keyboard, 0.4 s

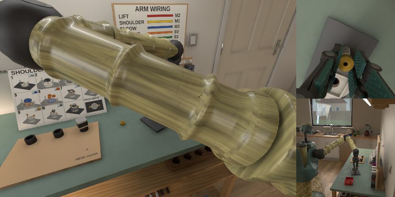R 103 337 637, -1 100 0, 73 1 -68, 21. Camera 1263, -2 47 88, 100 3 0

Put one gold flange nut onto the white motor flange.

> e45 x6
